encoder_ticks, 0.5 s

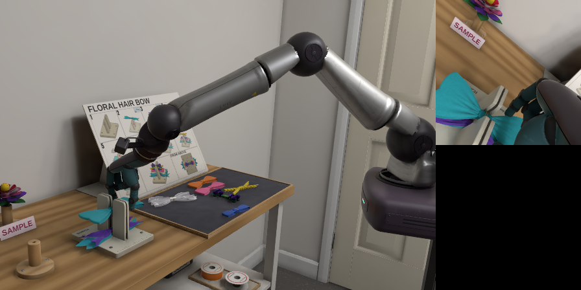R joints -23 56 10 60 131 -47 -105, 706 268 85, 0 0 -100, 95 -32 0, 24, tips 15 20 124, 15 72 126, 6 45 63, -11 42 56, -22 42 51. Torso joints 637. Base. Camera 246 1155 489, 25 -94 -25, -96 -27 5
1783,2690,2163,2731,3534,1517,855,24,15,20,124,15,72,126,6,45,63,-11,42,56,-22,42,51,637,0,0,2048

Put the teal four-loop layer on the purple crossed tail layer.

1777,2727,2151,2738,3508,1553,897,9,16,32,122,16,61,123,6,45,63,-11,43,56,-22,42,51,637,0,0,2048
